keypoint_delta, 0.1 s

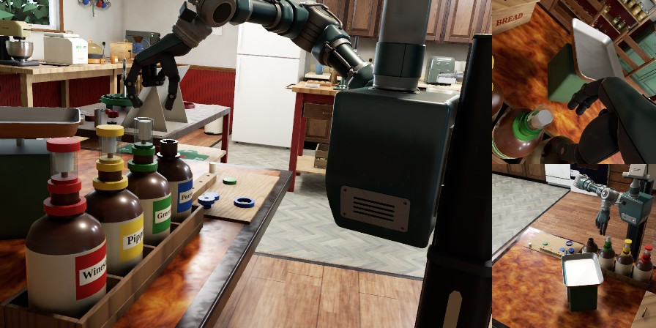R -176 124 901, 0 100 -1, -99 0 13, 48, tips 15 16 125, 24 78 125, 6 79 125, -10 40 65, -22 39 59. Base. Camera 1202, 2 25 97, 100 -7 0

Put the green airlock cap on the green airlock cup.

R516520554506500492495500507t500496500i500503500m500503500r500500500l500500500 B500500500
